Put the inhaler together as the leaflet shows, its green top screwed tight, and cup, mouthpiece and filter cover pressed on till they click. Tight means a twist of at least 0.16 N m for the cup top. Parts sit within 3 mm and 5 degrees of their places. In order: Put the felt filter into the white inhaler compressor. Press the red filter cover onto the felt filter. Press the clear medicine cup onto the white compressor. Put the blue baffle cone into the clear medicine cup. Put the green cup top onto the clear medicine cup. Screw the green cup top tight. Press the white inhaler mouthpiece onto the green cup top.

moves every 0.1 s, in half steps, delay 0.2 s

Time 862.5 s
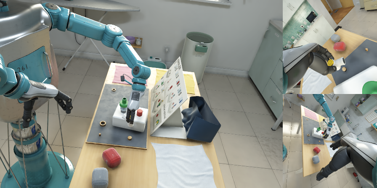C536 R447619371500600500574500567096t515488623i521606624m504606625e377614336 L510680448500600500523500597021t515471624i524436625m506434625e478617527

L484442550501560501500
L480452557501562501500
L478462564501560501500
L478474564501560501500
L480482560501560501500
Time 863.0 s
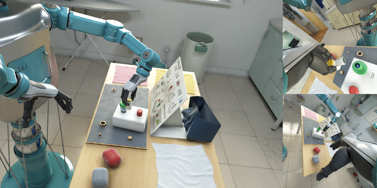C536 R447619371500600500574500567096t515488623i521606624m504606625e377614336 L505665462500600500571500571021t515471624i524436625m506434625e479611529

L483492552503560500500e503484497
L486500543503560500500
L489506532503552500500
L492512518503538500500
L497512508501522501500
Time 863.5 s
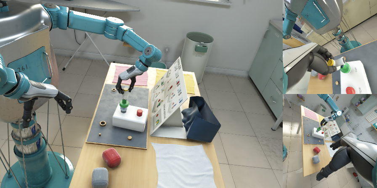C536 R447619371500600500574500567096t515488623i521606624m504606625e377614336 L500663475500600500598500522021t515471624i524436625m506434625e479609528

hold
L500502500
hold
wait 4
L501502501501498499500
L501504501501494499500
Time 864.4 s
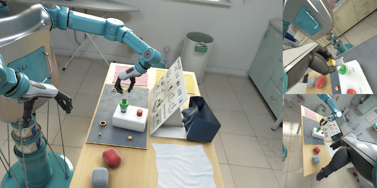C536 R447619371500600500574500567096t515488623i521606624m504606625e377614336 L500664475499600500599500515021t515471624i524436625m506434625e479609527

L501508501500492500500
L501510501
L501512501
L500512500
L499512499
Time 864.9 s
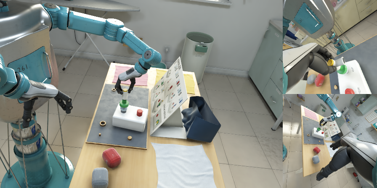C536 R447618371500600500574500567096t515488623i521606624m504606625e377614336 L501666476500600501598500519021t515471624i524436625m506434625e479610527

L500512500
L500512500
L500514500
L501518501
L501514501
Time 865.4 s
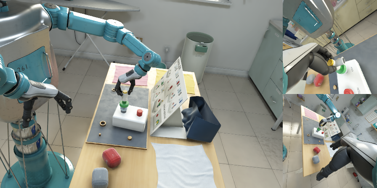C536 R446618371500600500574500567096t515488623i521606624m504606625e377614336 L500669476500600500598500519021t515471624i524436625m506434625e479612527

hold
L500500500
hold
hold
hold
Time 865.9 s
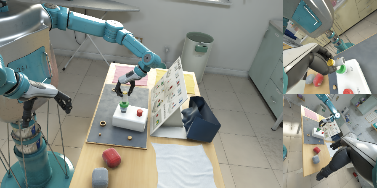C536 R447619371500600500574500567096t515488623i521606624m504606625e377614336 L501669476500600501598500519021t515471624i524436625m506435625e479612527

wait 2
L500506500t502479493i498512496m500509496
L500512500t503473490i498515495m500512495
L501516501t503472489m500513495
L501520501t503471489i497516495
L500522500
L500526500
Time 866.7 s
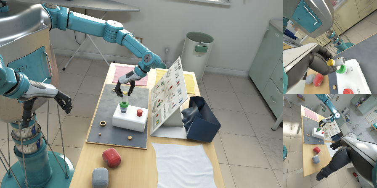C536 R446618371500600500574500567096t515488623i521606624m504606625e377614336 L501670476500600500598500519020t515470624i525436625m506435624e479612526

L501524501
L500528503
hold
L501526501
L501516501
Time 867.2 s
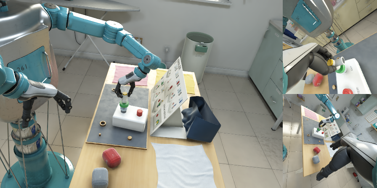C536 R446618371500600500574500567096t515488623i521606624m504606625e377614336 L501671476500600500598500519020t515470624i524436625m506435624e479613526

L500504503
L501500501500500500500
L500498500
hold
L500498500
hold
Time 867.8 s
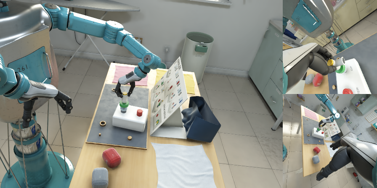C536 R447618371500600500574500567096t515488623i521606624m504606625e377614336 L501671476500600500598500519021t515471624i524436626m506434625e479613527

hold
L500500500t501485496i499508498m500507498
Lt500501500i500501500m500501500
Li500499500m500499500
L500496500t500501500i500498500m500498500
L501488501t500501500i500498500m500498500
L500476500t500502500i500497500m500498500
L500464500t500508500i499492500m500491500
L497458500t500513500i499487500m500486500
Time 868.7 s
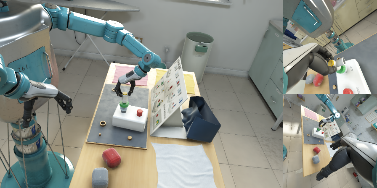C536 R447618371500600500574500567096t515488623i521606624m504606625e377614336 L501668476500600500598500519026t515474625i524433626m506431625e479612527

L487456507t500516500i500484500m500483500
L473458515t500514500i500487500m501487500e499478537
L453460522i500492499m501494500e492478556
L435462528
L428466532
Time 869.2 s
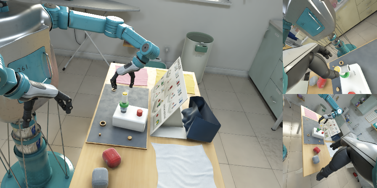C536 R447619371500600500574500567096t515488623i521606624m504606625e377614336 L495657478501600500598499519065t515493625i524414626m507412625e478607535

L431470532
L441478528
L451486521
L467498514
L478504509500500500500
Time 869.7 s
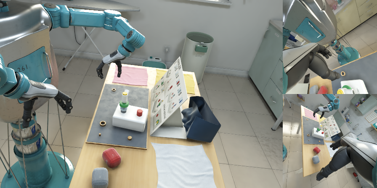C536 R447618371500600500574500567096t515488623i521606624m504606625e377614336 L478650486501600500598499519067t515494625i524412625m507412625e474605550

hold
L497502500
L500502500
hold
hold
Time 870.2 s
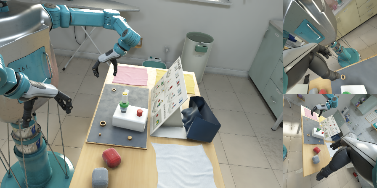C536 R447619371500600500574500567096t515488623i521606624m504606625e377614336 L476651487501600500598499519067t515494625i524412625m507412625e473605552

hold
hold
hold
hold
hold
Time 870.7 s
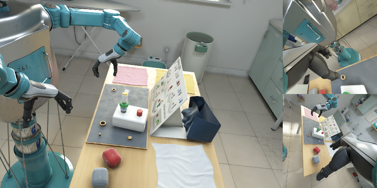C536 R447618371500600500574500567096t515488623i521606624m504606625e377614336 L476651487501600500598499519067t515494625i524412625m507412625e473605552

hold
hold
hold
hold
hold
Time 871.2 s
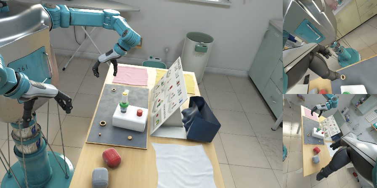C536 R447618371500600500574500567096t515488623i521606624m504606625e377614336 L476651487501600500598499519067t515494625i524412625m507412625e473605552

done
